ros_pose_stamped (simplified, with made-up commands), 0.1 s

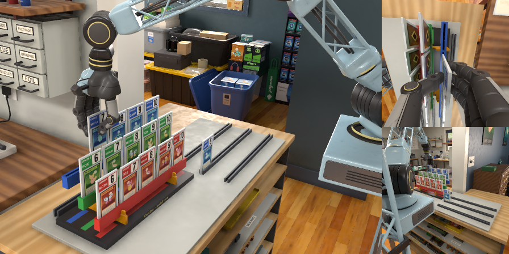R 762 429 279, 9 -1 -100, 99 -8 9, 0, tips 0 -12 175, 30 10 178, 0 10 178, -30 11 178. Base. Camera 92 1245 743, 39 -83 -40, -89 -45 5
pose: {position: {x: 0.7625, y: 0.4287, z: 0.2788}, orientation: {x: 0.733, y: 0.679, z: 0.030, w: 0.035}}
gripper: {position: 0.0000}
thumb: {thumb_x: 0.0000, thumb_y: -0.0124, thumb_z: 0.1747}
index: {index_x: 0.0303, index_y: 0.0099, index_z: 0.1776}
middle: {middle_x: 0.0000, middle_y: 0.0103, middle_z: 0.1780}
ring: {ring_x: -0.0303, ring_y: 0.0109, ring_z: 0.1778}
base: {forward: 0.0000, left: 0.0000, turn_left: 0.000}

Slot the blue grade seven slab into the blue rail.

pose: {position: {x: 0.7617, y: 0.4286, z: 0.2765}, orientation: {x: 0.733, y: 0.679, z: 0.031, w: 0.035}}
thumb: {thumb_x: 0.0000, thumb_y: 0.0136, thumb_z: 0.1606}
index: {index_x: 0.0303, index_y: -0.0061, index_z: 0.1705}
middle: {middle_x: 0.0000, middle_y: -0.0057, middle_z: 0.1709}
ring: {ring_x: -0.0303, ring_y: -0.0041, ring_z: 0.1714}
base: {forward: -0.0001, left: 0.0000, turn_left: 0.000}
